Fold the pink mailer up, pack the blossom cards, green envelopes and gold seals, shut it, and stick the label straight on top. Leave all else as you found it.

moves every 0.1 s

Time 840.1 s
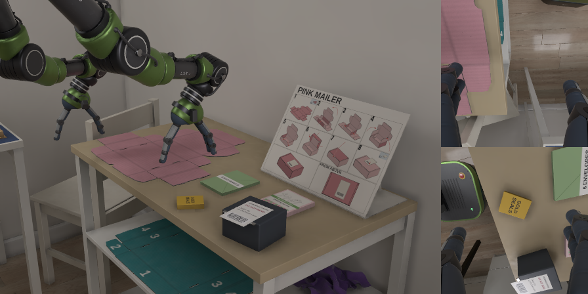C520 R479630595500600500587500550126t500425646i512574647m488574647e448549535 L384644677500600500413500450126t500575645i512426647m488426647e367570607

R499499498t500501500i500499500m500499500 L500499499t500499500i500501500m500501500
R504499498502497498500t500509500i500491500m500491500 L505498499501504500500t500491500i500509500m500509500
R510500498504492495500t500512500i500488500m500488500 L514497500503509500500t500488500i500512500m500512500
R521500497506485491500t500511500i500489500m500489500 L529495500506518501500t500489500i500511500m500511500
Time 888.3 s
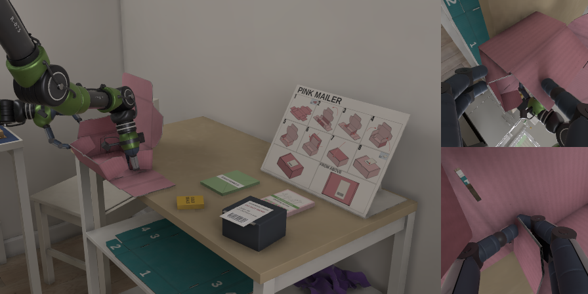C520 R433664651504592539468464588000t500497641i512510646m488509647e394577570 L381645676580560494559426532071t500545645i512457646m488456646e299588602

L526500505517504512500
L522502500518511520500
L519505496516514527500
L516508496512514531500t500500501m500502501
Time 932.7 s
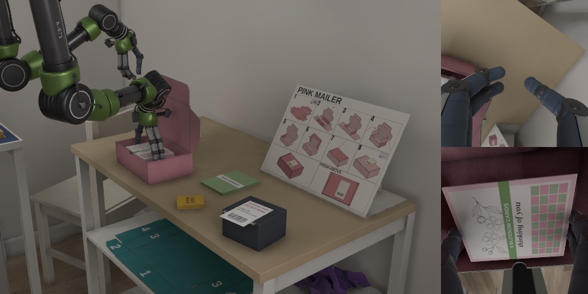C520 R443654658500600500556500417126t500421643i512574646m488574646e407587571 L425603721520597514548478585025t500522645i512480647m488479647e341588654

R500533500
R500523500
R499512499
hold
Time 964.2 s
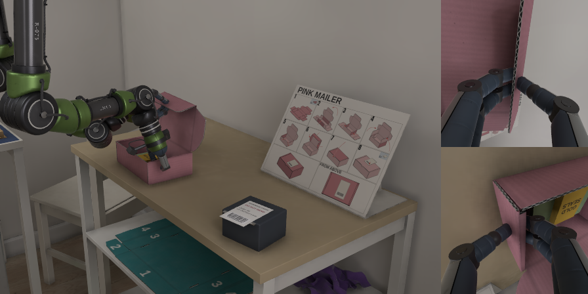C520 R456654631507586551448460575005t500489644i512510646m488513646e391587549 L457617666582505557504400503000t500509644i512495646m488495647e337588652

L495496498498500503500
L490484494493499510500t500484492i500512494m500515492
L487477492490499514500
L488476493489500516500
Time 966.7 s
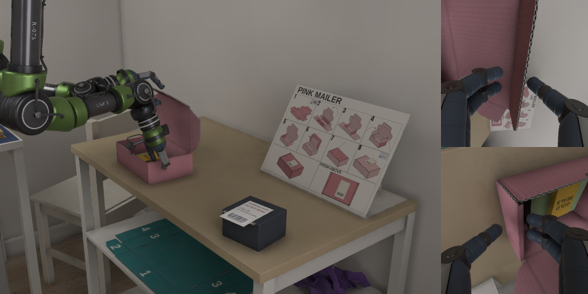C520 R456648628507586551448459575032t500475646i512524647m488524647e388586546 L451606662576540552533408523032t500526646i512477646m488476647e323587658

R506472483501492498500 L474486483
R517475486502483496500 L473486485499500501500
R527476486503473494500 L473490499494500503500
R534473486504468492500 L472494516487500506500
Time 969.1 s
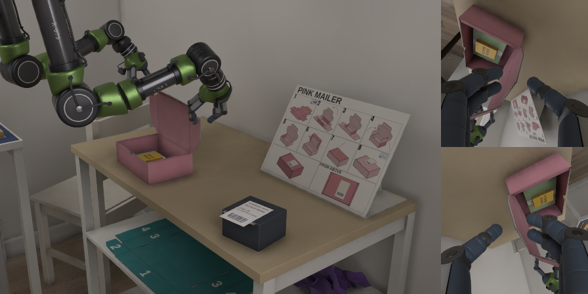C520 R489617632467582547407481469032t500475646i512524647m488524647e413587567 L436617708533582453561520577032t500525646i512477646m488476647e347587661

hold
hold
R496505501500502499500 L501504496501499499500
R492510501501504499500 L502509492
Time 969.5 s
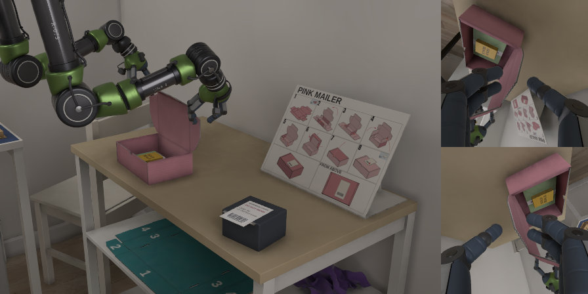C520 R488617632468582548407481470032t500475646i512524647m488524647e412587567 L436617708533582453561519577032t500525646i512477646m488476647e347587661

R488515503501505498500 L504515488501498498500
R487517505501505498500 L505517486501498498500
R489520508 L506520487
R491521510 L507520488
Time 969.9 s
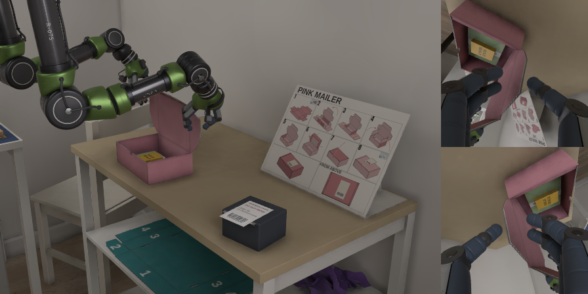C520 R484623634472582550405483475032t500475646i512524647m488524647e406588564 L438623703536582455560517578032t500525646i512477646m488476647e344588658

R494519510 L507518490
R495514509 L506515492
R497508505 L503509495
hold
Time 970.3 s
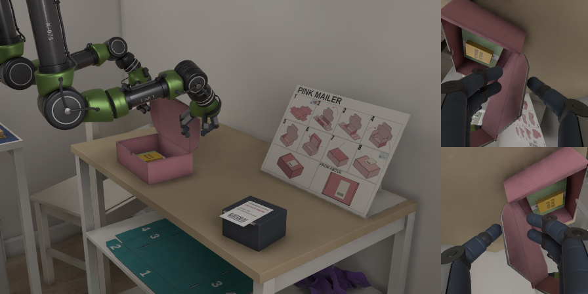C520 R483629638472582550405483475032t500475646i512524647m488524647e405588564 L441629700536582455560517578032t500525646i512477646m488476647e344588657

hold
L499499499
hold
Rt500504500i500496500m500496500 Lt500495500i500503501m500505500
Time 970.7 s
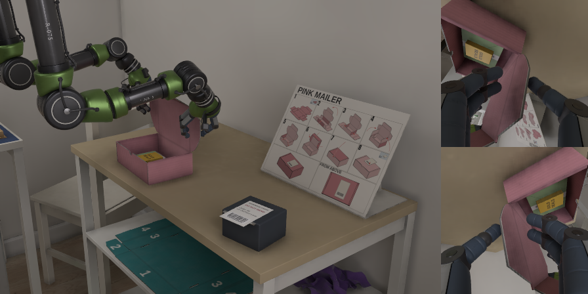C520 R483629638472582550405483475032t500475646i512524647m488524647e405588564 L441629700536582455560517578032t500525646i512477646m488476647e344588657

Rt500505500i500495500m500495500 Li500504501m500506500
Rt500505500i500495500m500495500 Lt500494500i500504500
Rt500505500i500495500m500495500 Lt500494500i500506500m500506500
Rt500505500i500495500m500495500 Lt500495500i500506500m500506500
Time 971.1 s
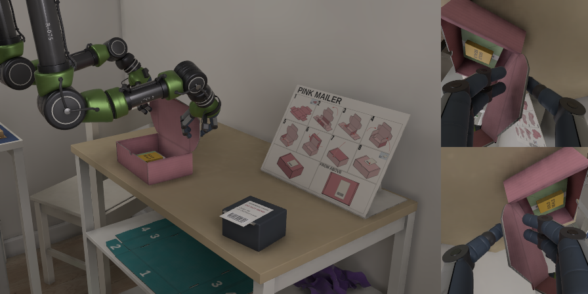C520 R483629638472582550405483475020t500481646i512518647m488518647e405588564 L441629700536582455560517578019t500518646i512482647m488483647e344588657

Rt500505500i500495500m500495500 Lt500494500i500505500m500506500
Rt500499500i500495500m500495500 Lt500494500i500506500m500506500
Ri500495500m500495500 Lt500494500i500506500m500506500
Ri500495500m500495500 Lt500499500i500506500m500506500
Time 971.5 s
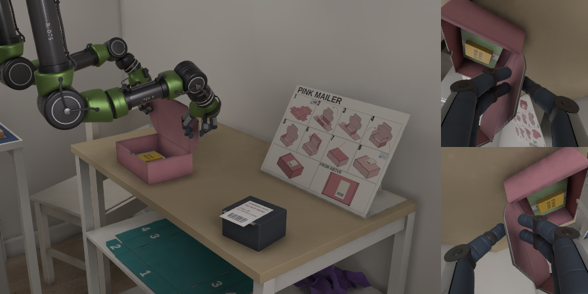C520 R483629638472582550405483475014t500481646i512512647m488512647e405588564 L441629700536582455560517578006t500512646i512489647m488489647e344588657

Ri500495500m500495500 Li500506500m500503500
Ri500495500m500495500 Li500506499m500501499
Ri500494500m500495500 Lt500493497i500504498m500505498
Rt500501500i500499500m500499500 Lt500482492i500510495m500513494
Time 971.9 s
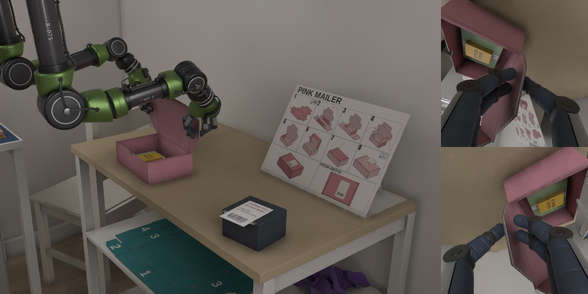C520 R483629638472582550405483475009t500481646i512506647m488507647e405588564 L441629700536582455560517578002t500512645i512495646m488490647e344588657

Rt500509497i500495497m500495497 Lt500474486i500515491m500520490
Rt500504500i500498500m500497500 Lt500475485i500516491m500523488
Rt500506498i500495498m500495498 Lt500477486
Rt500514494i500489495m500487494 Lt500478487
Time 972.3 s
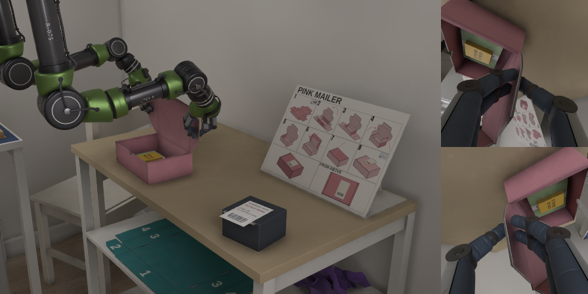C520 R483629638472582550405483475003t500484645i512503645m488506646e405588564 L441629700536582455560517578000t500508644i512497644m488491646e344588657

Rt500524487i500482490m500480489
R499499499500501500500m500480489 L499499499500499500500
R497499498500506501500t500522488i500486492m500479488 L497499498500494501500
R495499497499513502500t500521489 L495499496499488502500
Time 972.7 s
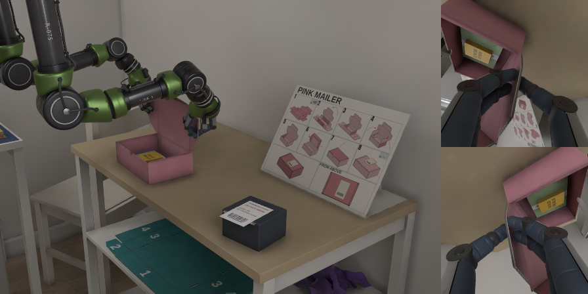C520 R482629638474582551404482479000t500487644i512499643m488505646e405588564 L441629700537582456557517580000t500508644i512497644m488491646e343588656

R491499496498520503500 L492500494498480503500
R489499495498524503500i500486493 L491500492497475503500
R488499496498527504500 L491499491497472503500
R488500496499528505500 L491499490497472503500
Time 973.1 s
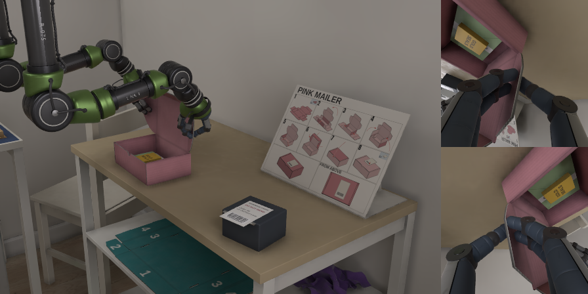C520 R479629636486582555403478508000t500487644i512498644m488505646e399588560 L438629697546582466530522593000t500508644i512497644m488491647e337588652

R488500497499529505500 L492500490496472503500
R488501498500529505500 L493501489495471502500
R487501499500529505500i500488493m500476487 L494501489495471502500
R487502499501528506500 L495501488495471502500t500479488m500525487
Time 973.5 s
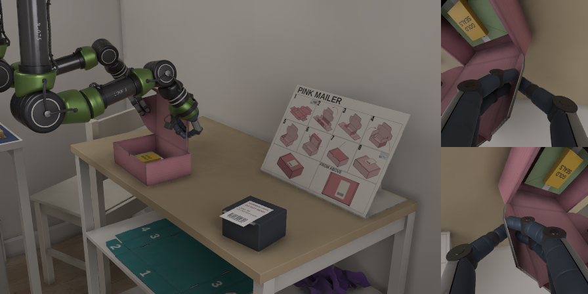C520 R475629636501582558413473541000t500487644i512498643m488507646e394588556 L436629694554582479496528596000t500508644i512497644m488490647e332588649

R487502500502528506500 L496502488494472501500
R487503501502528506500 L496502487494472500500
R487503502503529506500 L497503487493472499500
R488503503504529506500m500474485 L498503487493472499500
